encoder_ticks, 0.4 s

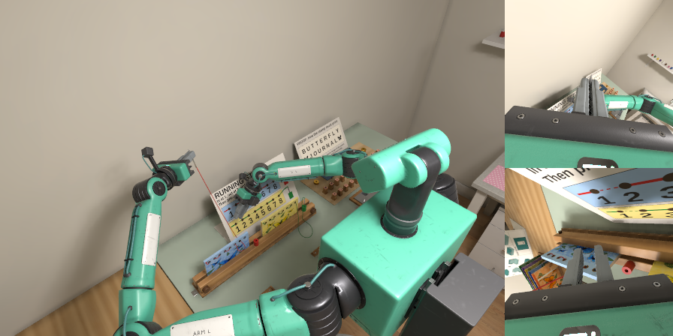R joints 64 19 -77 74 -88 57 -137, 660 45 180, 0 61 -79, 0 -79 -61, 18. L joints 70 59 -51 103 120 -38 -15, 660 200 595, 47 -87 -15, -81 -49 31, 3. Torso joints 788. Base. Camera -138 554 1279, 60 -45 -66, -63 -77 -5
2772,2270,1167,2887,1045,2699,492,18,2849,2715,1465,3223,3416,1610,1879,3,788,0,0,2048

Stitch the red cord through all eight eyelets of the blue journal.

2771,2268,1166,2884,1043,2698,492,18,2897,2667,1510,3249,3393,1656,1856,0,787,0,0,2048
